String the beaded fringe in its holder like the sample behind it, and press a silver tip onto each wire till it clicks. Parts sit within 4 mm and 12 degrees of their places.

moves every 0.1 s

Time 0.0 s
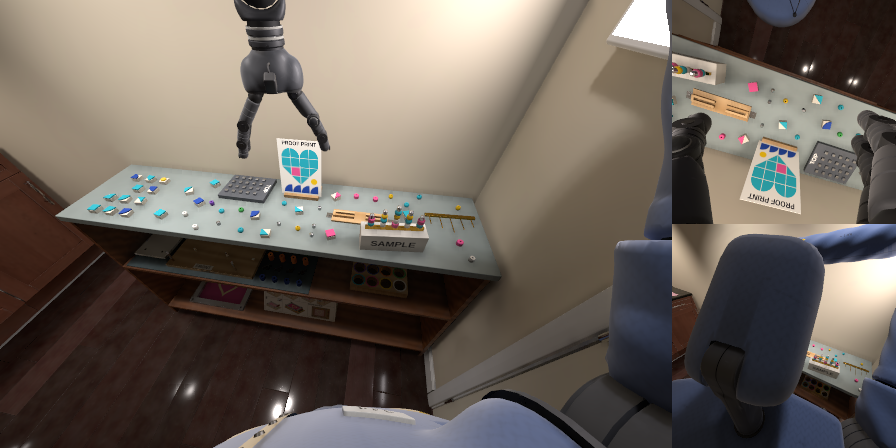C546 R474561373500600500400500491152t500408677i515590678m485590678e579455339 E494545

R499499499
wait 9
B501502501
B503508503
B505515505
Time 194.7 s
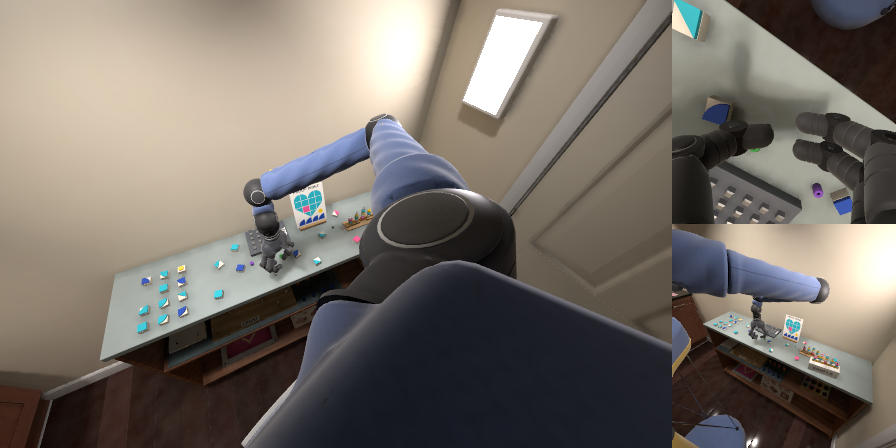C548 R445706380501600500439500421019t500479658i515520660m485520660e539586416 E442548

R480509482500510501500
R489508489500506500500
R496504495500503500500
hold
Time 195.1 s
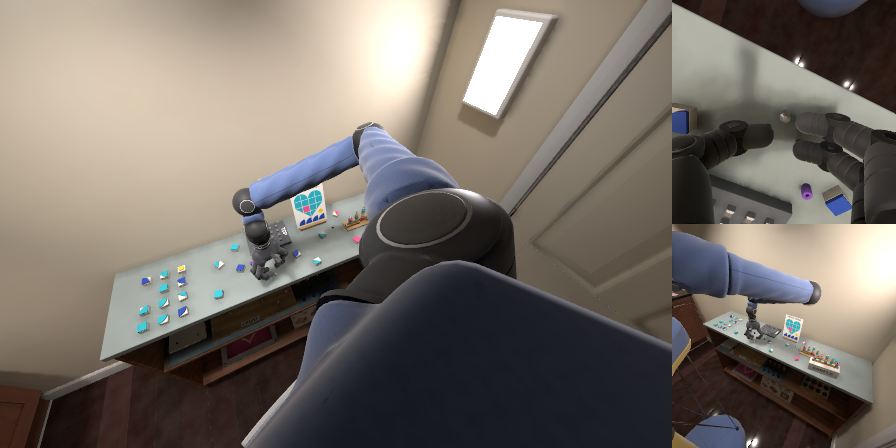C548 R438710375501600500430500428019t500479658i515520660m485520660e532590415 E442548

hold
R499507499
R499516499
R499517499
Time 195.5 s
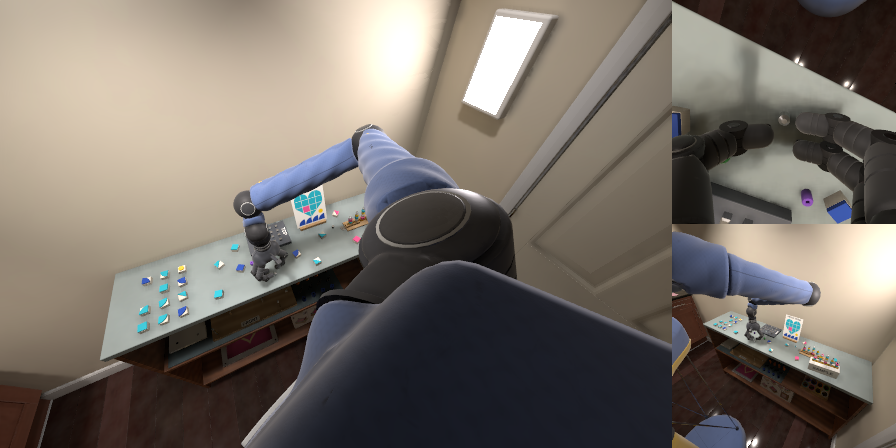C548 R438713375500600500431500428019t500479658i515520660m485520660e531592415 E442548

R500512499
R501506499
hold
hold
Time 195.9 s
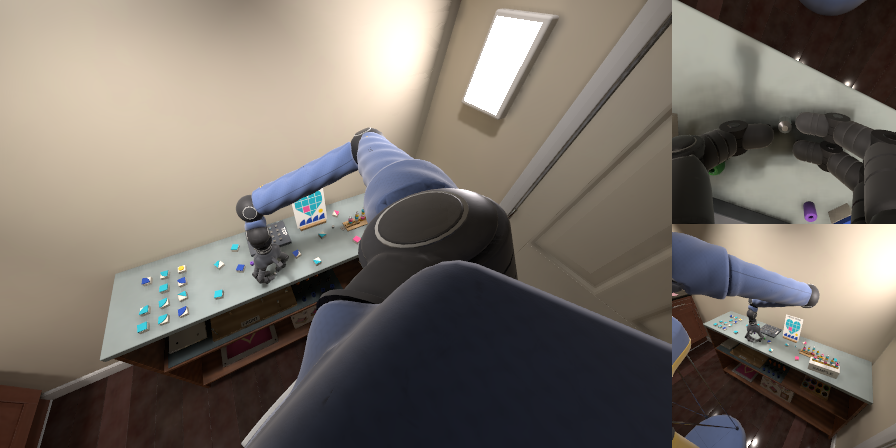C548 R438717375500600500430500428019t500479658i515520660m485520660e531594414 E442548

hold
Rt500504500i500496500m500496500
Rt500505500i500495500m500495500
Ri500495500m500495500
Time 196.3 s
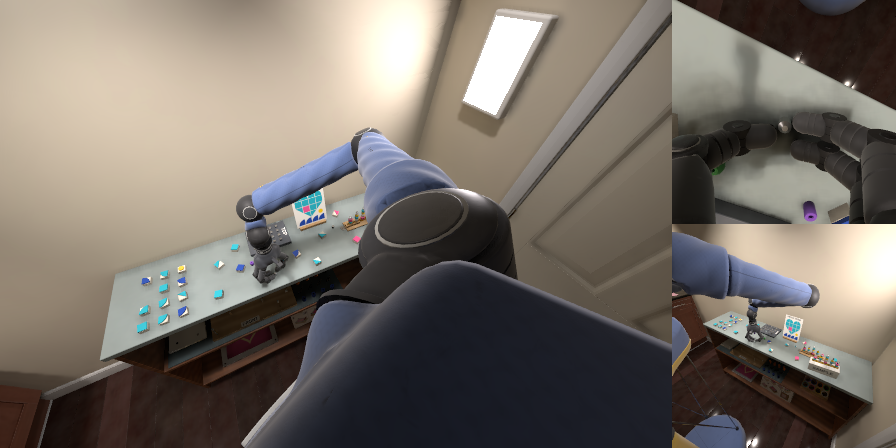C548 R438717375500600500431500428014t500482658i515518660m485517660e531594414 E442548

Rt500503500i500495500m500495500
Rt500503500i500495500m500495500
Rt500503500i500495500m500495500
Rt500499500i500500499m500495500
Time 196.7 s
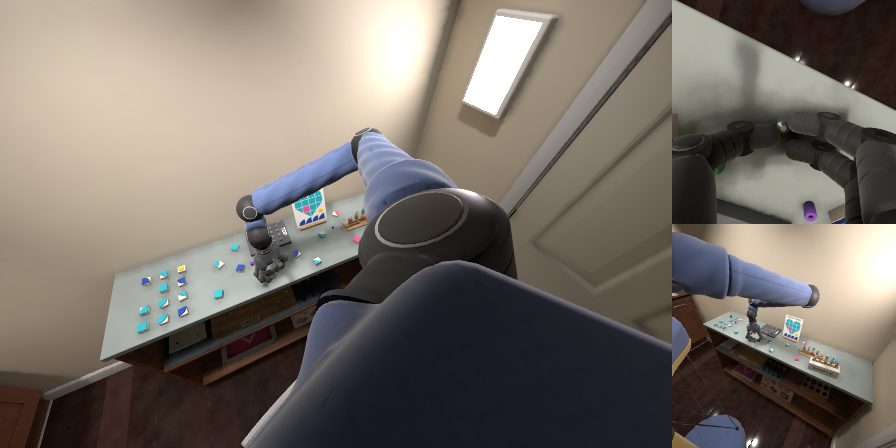C548 R438717375500600500431500428005t500485659i515513661m485512660e531594414 E442548

Rt500498500m500495500
Rt500501499i500498499m500500499
Rt500504499i500496499m500500499
Rt500503499m500501499
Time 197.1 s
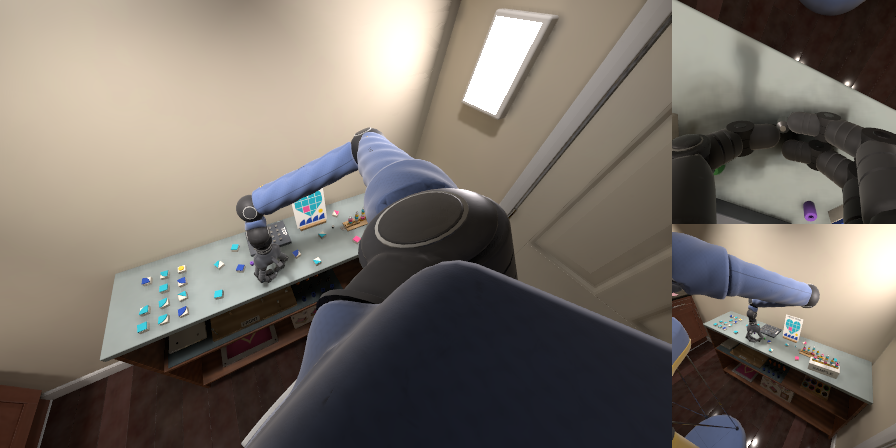C548 R438717375500600500431500428004t500485658i515513660m485509659e531594414 E442548

Rt500503499
Ri500496499
hold
hold
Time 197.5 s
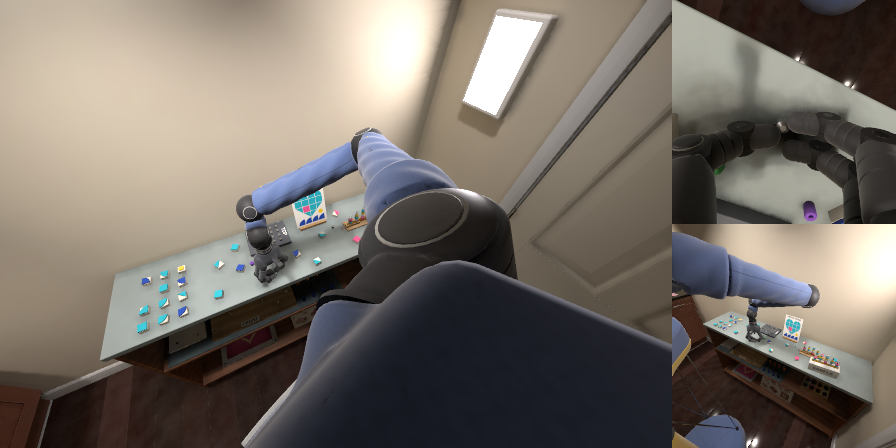C548 R438717375500600500431500428003t500485659i515512661m485509659e531594414 E442548

R503489500500501500500
R507480504500503500500i500496498m500499500
R519476513500509500500e525480505
R533478523500514500500
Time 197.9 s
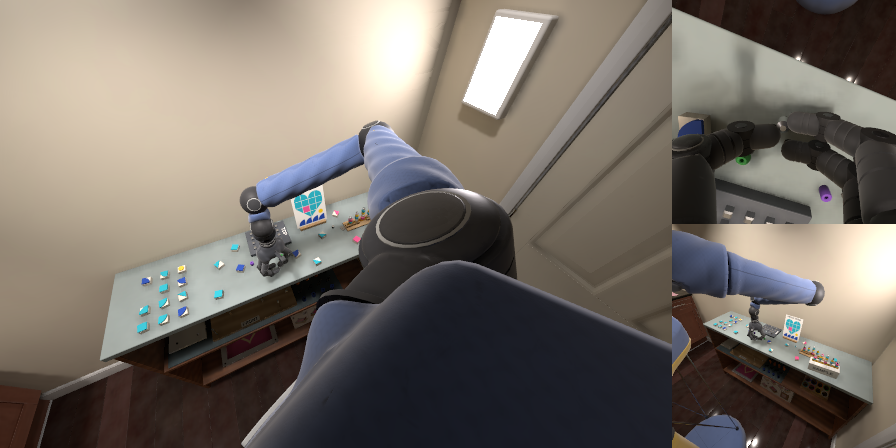C548 R442711378500600500426500433003t500485659i515512661m485508659e537589415 E442548

R543483530500517500500
R546487533500520500500
R547489534500521500500
R546489534500520500500
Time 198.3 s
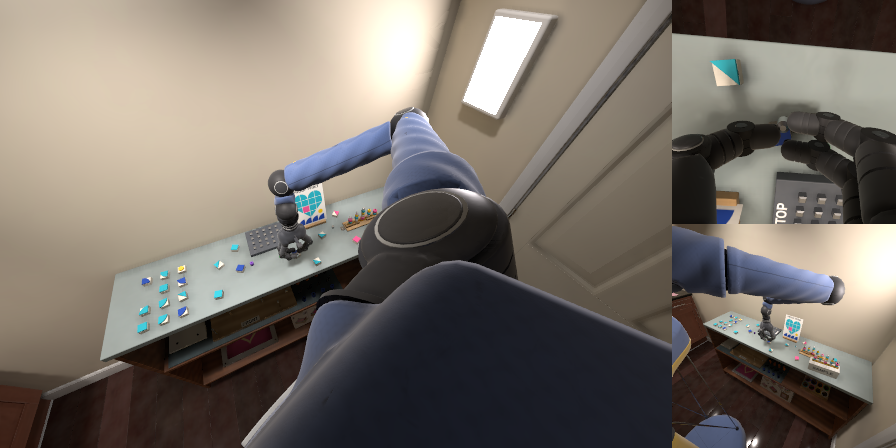C548 R464705394500600500408500460003t500485659i515512661m485508659e559579414 E442548

R547489535500520499500
R547489534500520499500
R547488534501521500500
R547489534501521500500
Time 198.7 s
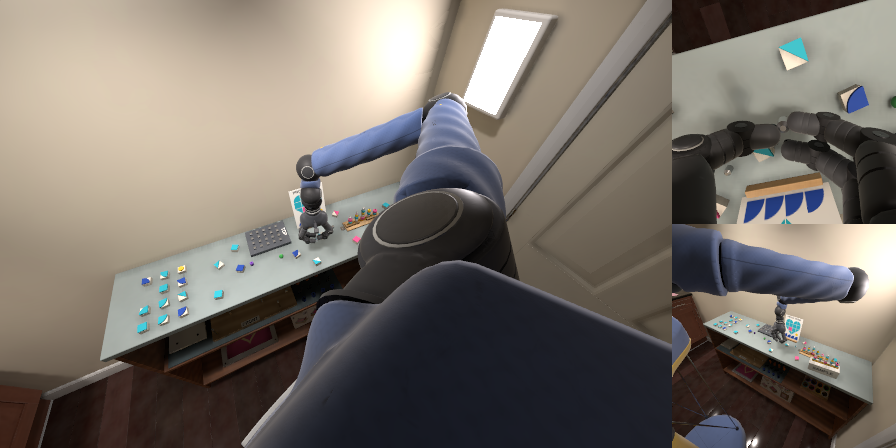C548 R485700410500600500400500491003t500485659i515512661m485508659e580568410 E442548

R548489534500520500500
R547488534500520500500
R547488534501520500500
R546489534501520500500
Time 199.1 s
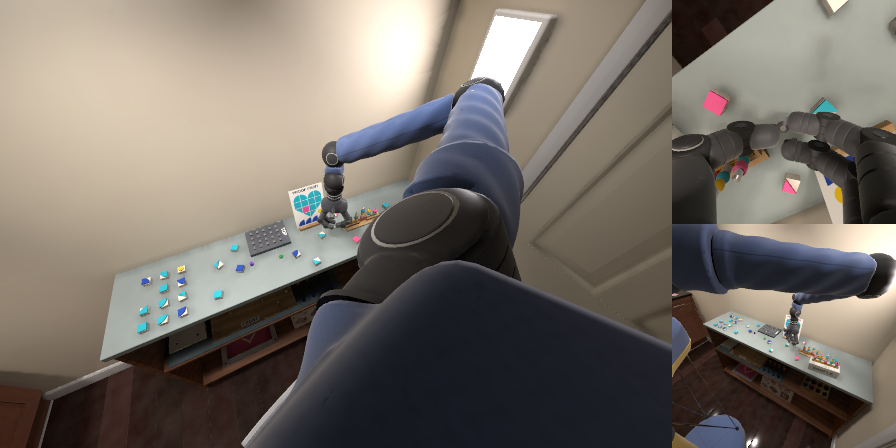C548 R505696425500600500402500521003t500485659i515512661m485508659e595557403 E442548

R547489534500520500500
R548489534500521500500e525483486
R547489534501520500500e522486487
R547489534501520500500e518486488
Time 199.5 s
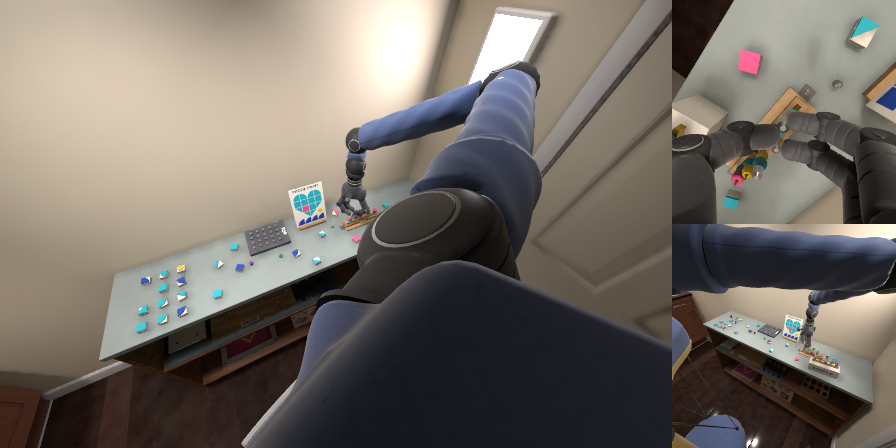C548 R526691441500600500414500551003t500485659i515512661m485508659e606548397 E442548

R546490533500520500500e515488490
R544495531500519500500
R537501527501516500500
R530507520501513499500
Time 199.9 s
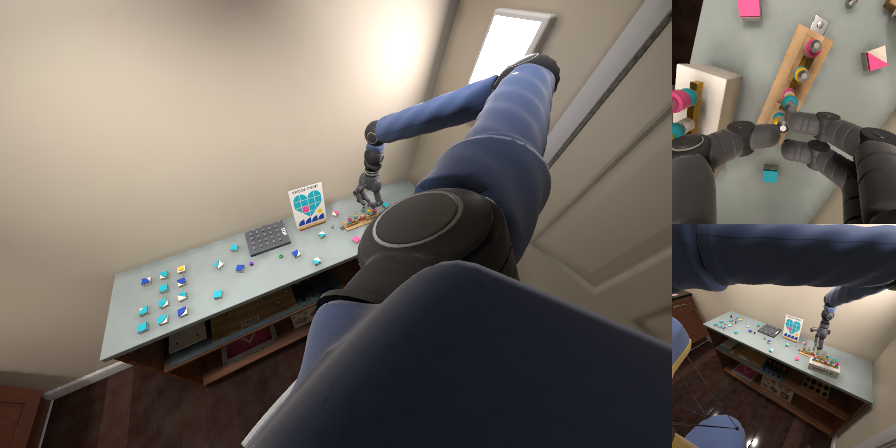C548 R544692454500600500430500572003t500485659i515512661m485508659e612544393 E442548

R520508514501509499500
R511507508500505500500
R505503502500502500500
R502500499
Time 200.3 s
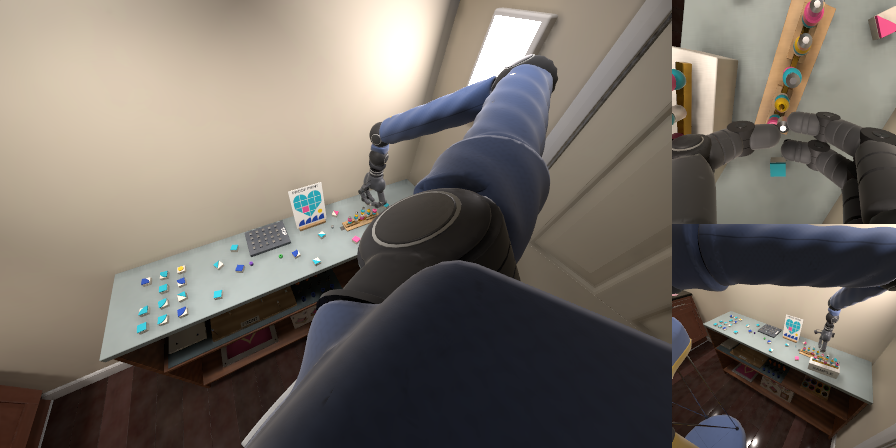C549 R548695457500600499436500576003t500485659i515512661m485508659e611544393 E442548

hold
hold
R499500496i500495497
R497502494
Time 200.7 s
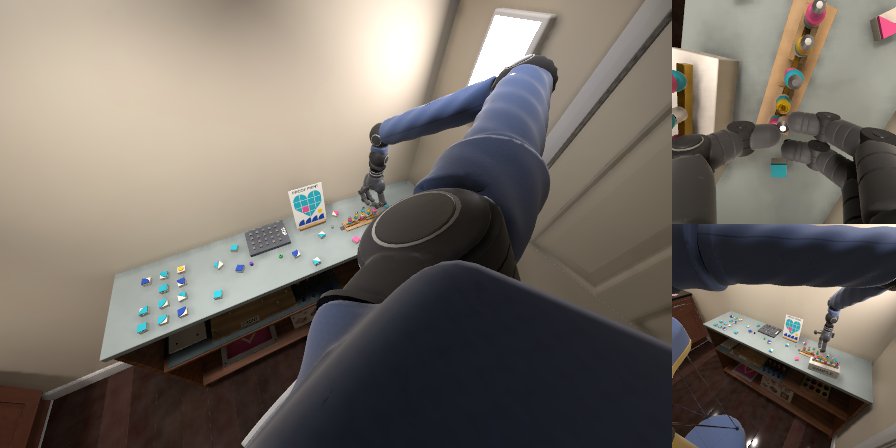C548 R548695456500600500435500576003t500485659i515512660m485508659e611544393 E442548

R496503494
R497503495
R499503496
R501503498
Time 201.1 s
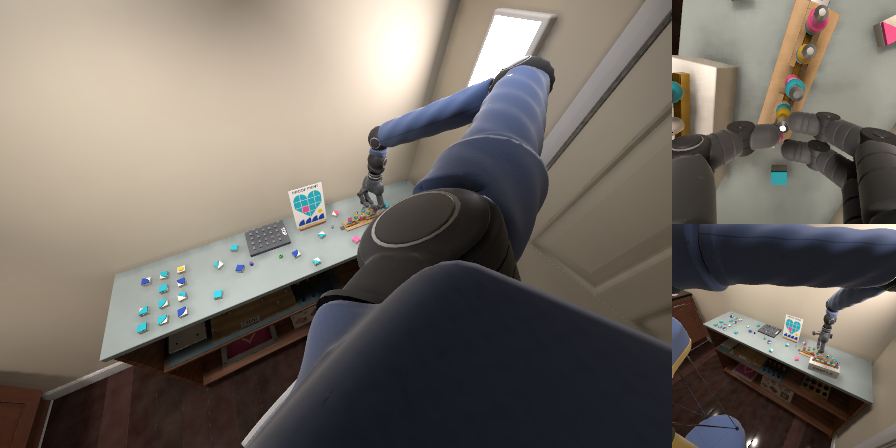C548 R547697455500600500435500576003t500485659i515512660m485508659e610545394 E442548

R501501499
hold
hold
R500500498t500505498i500493496m500498499
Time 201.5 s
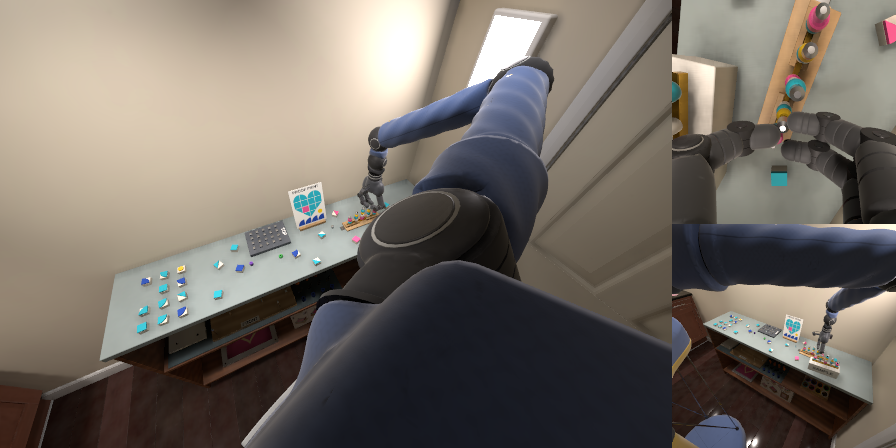C548 R547698455500600500435500576003t500485659i515512660m485508659e610545394 E442548

R500502498t500509495i500490494m500495497
R500503499t500511494i500488493m500494496
R500503499t500511494i500487493m500494497
R500504499
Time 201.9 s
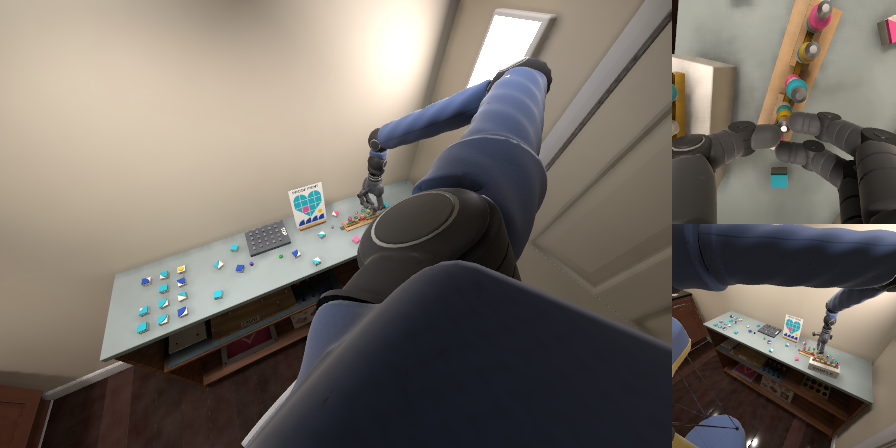C548 R547699455500600500435500576000t500486658i515513660m485502655e610546394 E442548

R500504498
R500503498
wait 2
Rt500505497i500493496
R500500498t500500499i500499500
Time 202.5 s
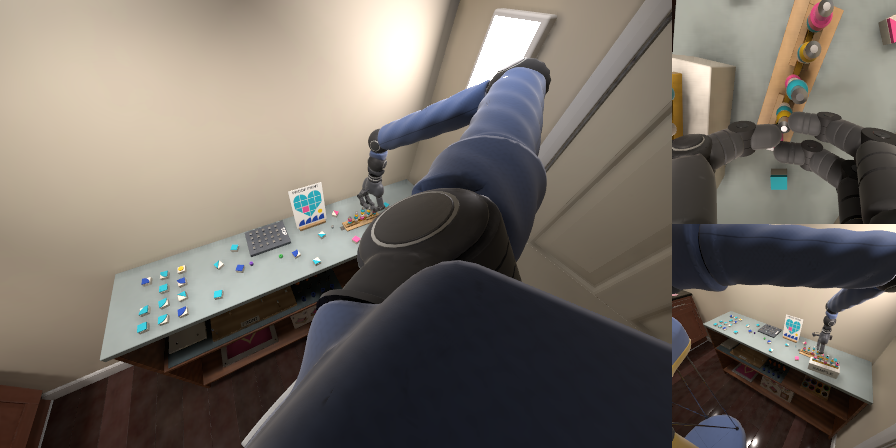C548 R547700455500600500435500576000t500486658i515513660m485501655e609546395 E442548

Rt500498500i500501500m500502500
R500499498t500497500i500503500m500503500
R500497498t500496500i500505500m500505500
R499496498t500492500i500508500m500513502
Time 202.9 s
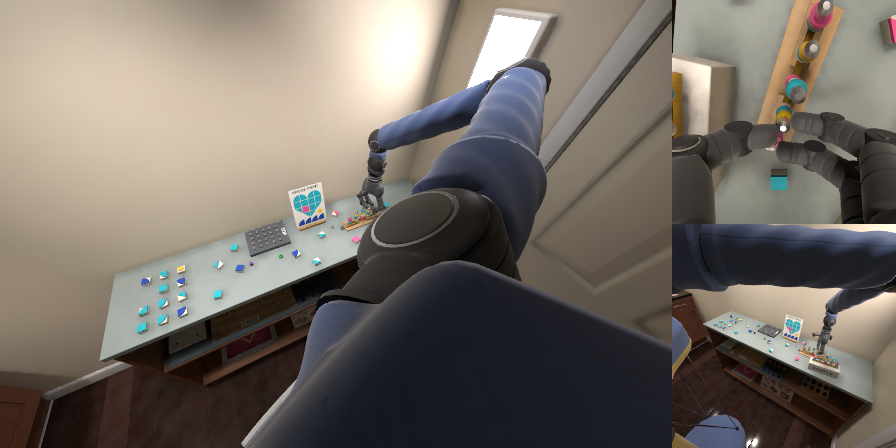C548 R547700455500600500435500576006t500482658i515517660m485505655e609546394 E442548

R497490497500502500500t500494500i500505500m500514503
R493483496500504500500t500498501m500512504
R482478492501508500500m500507503
R470479487500513500500t500501500m500504502
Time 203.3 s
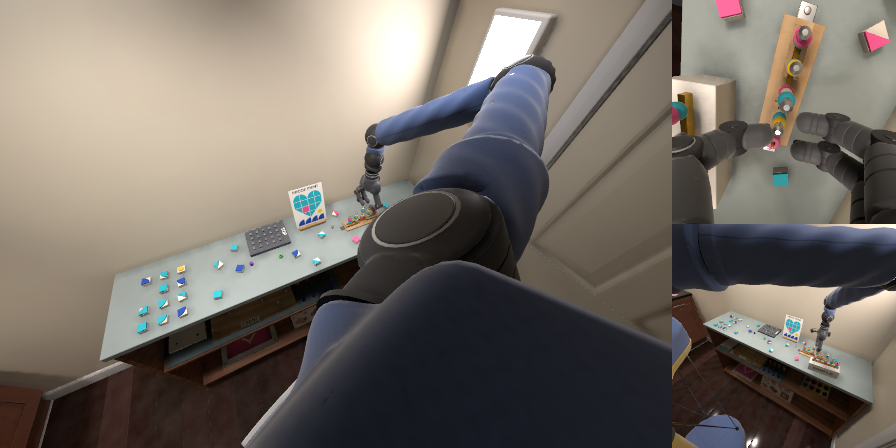C548 R541693453500600500443500582019t500478659i515520660m485518659e610545393 E442548

R458489483500519500500
R451503481500522499500
R448511481500522500500
R450515480500522500500
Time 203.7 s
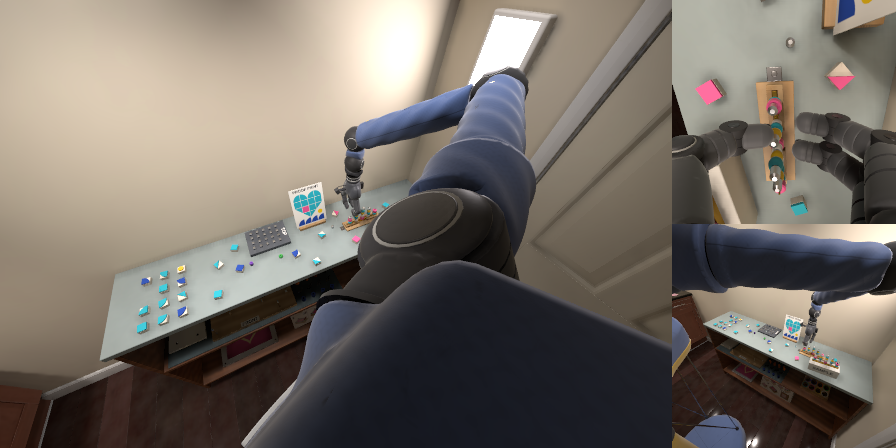C548 R520695446500600500472500596019t500478658i515520660m485519660e603551399 E442548

R454517481500521500500
R458518482500519500500
R469520486500514500500
R481522491500509500500
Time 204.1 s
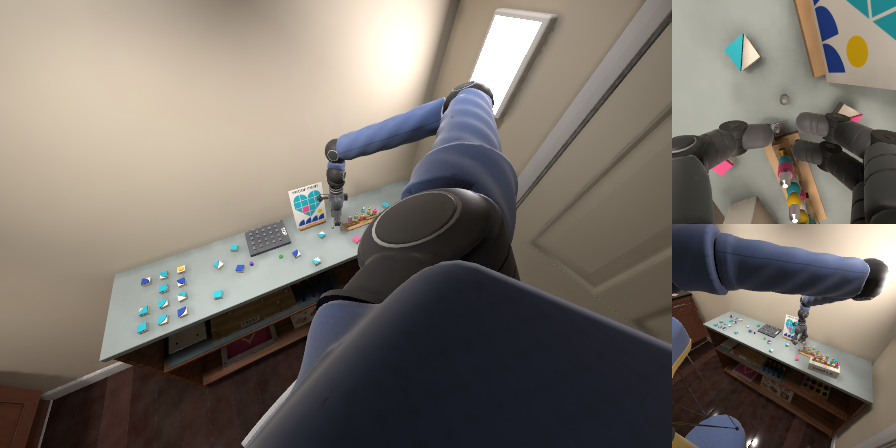C548 R504704440501600499497501600019t500478658i515520660m485519660e591560405 E442548

R491519495500505501500
R496514497501502501500
R500506498
hold
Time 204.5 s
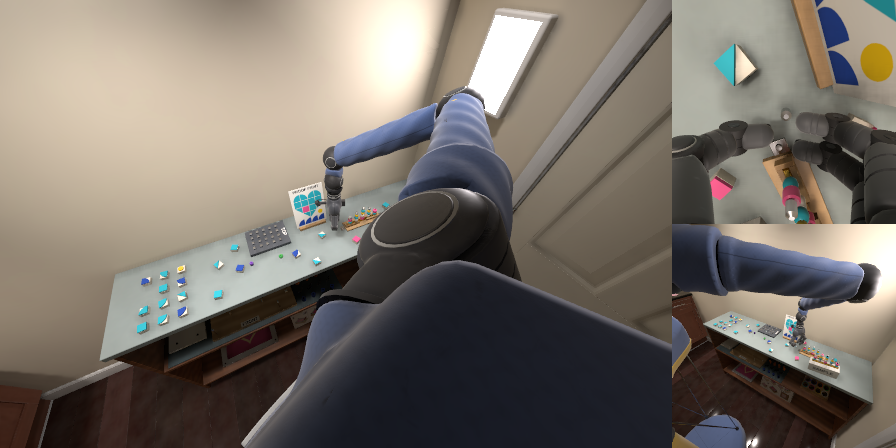C548 R503710439500600500500500600019t500478658i515520660m485519660e588564406 E442548

hold
R500507499
R499516500e489508504
R499517500e489507504
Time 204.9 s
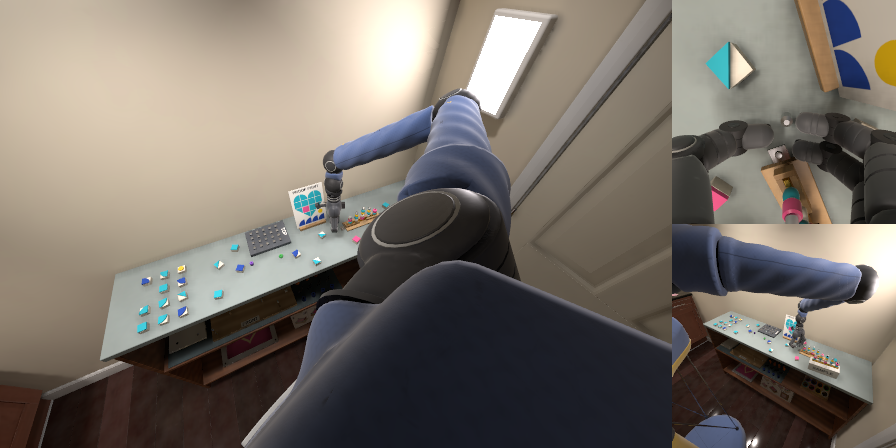C548 R502715439500600500500500600019t500478658i515520660m485519660e586565407 E442548

R499511500
R502505498
hold
hold
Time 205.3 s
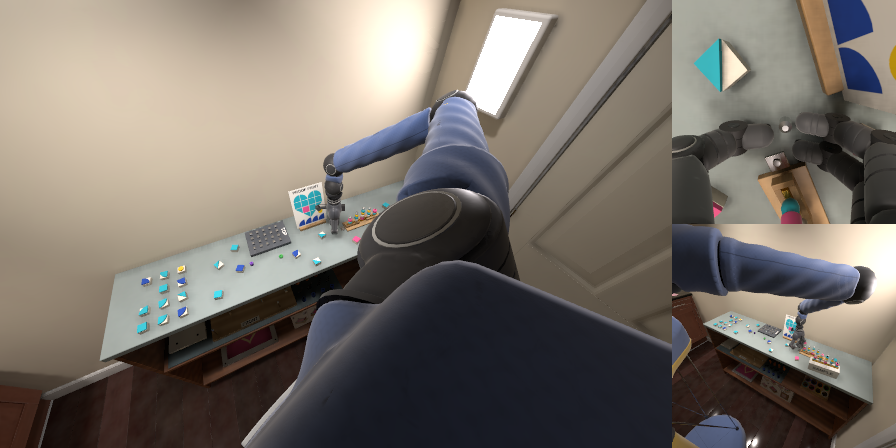C548 R502717439500600500500500600019t500478658i515520660m485519660e585566408 E442548

R500498499
Rt500505500i500495499m500496500
hold
Rt500505500i500495500m500495500
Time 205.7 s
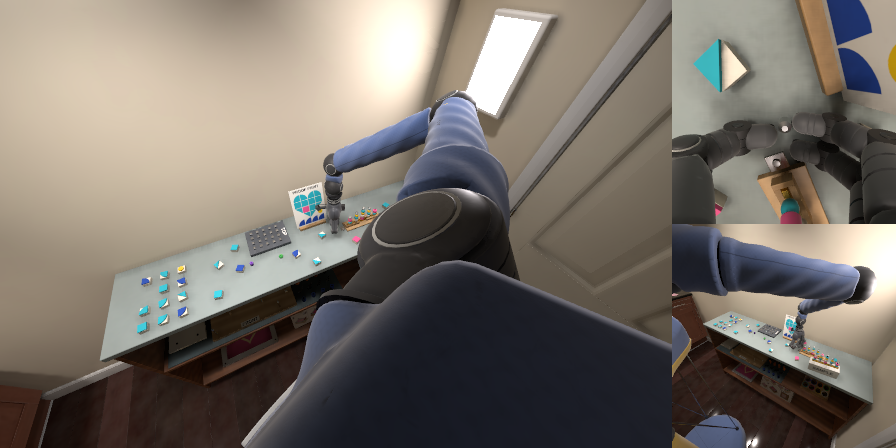C548 R502717439500600500500500600011t500483658i515517660m485516660e585566408 E442548

Rt500503500i500495500m500495500
Rt500503500i500496500m500495500
Rt500503500i500495500m500495500
Rt500498500i500501500m500495500
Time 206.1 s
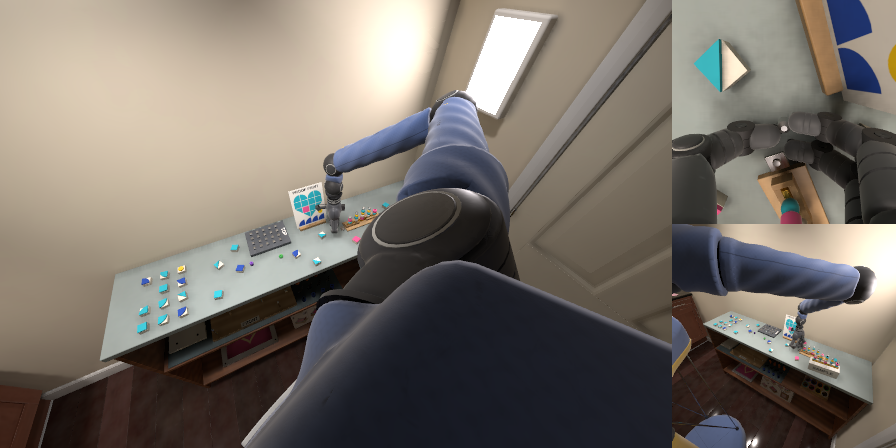C548 R502717439500600500500500600005t500485659i515513661m485511660e585566408 E442548

Rt500498500i500501500m500495500
Rt500501499i500498499m500500499
Rt500504498i500496498m500500499
hold
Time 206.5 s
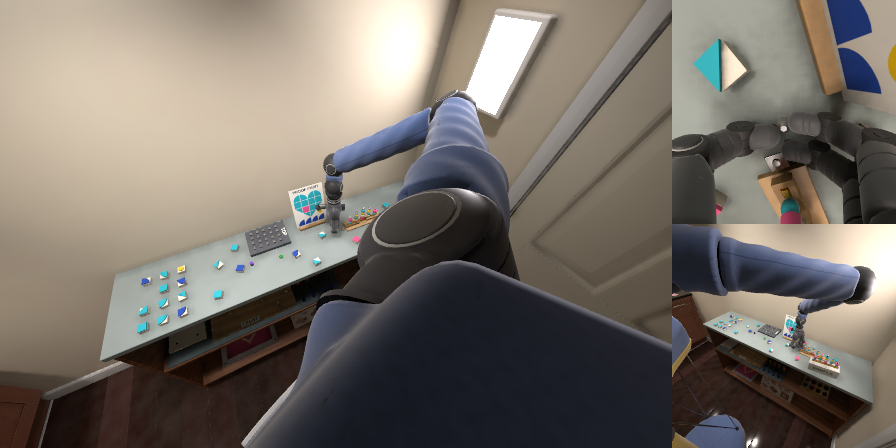C548 R502717439500600500500500600004t500485658i515513660m485508659e585566408 E442548

Ri500497499
Rt500503499
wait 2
R501489499
R503478500
